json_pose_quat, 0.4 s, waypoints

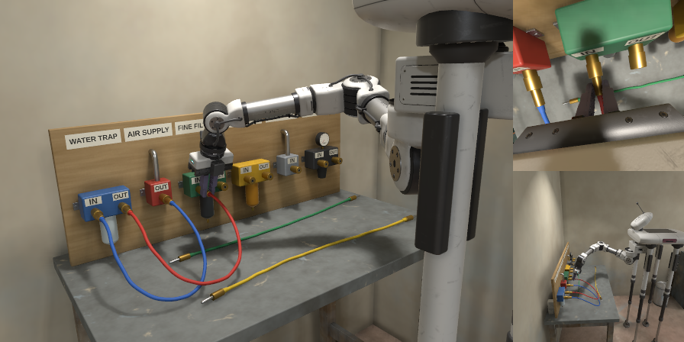R 833 105 156, 35 -1 -94, -1 -100 0, 14. Base. Camera -156 637 488, 79 -56 -24, -59 -81 -4
{"arm": {"position": [0.833, 0.105, 0.156], "rotation": [0.002, 0.984, -0.006, 0.175], "gripper": 0.014}, "base": [0.000, 0.000, 0.000]}

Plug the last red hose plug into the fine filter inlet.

{"arm": {"position": [0.832, 0.105, 0.156], "rotation": [0.000, 0.984, 0.000, 0.178], "gripper": 0.034}}
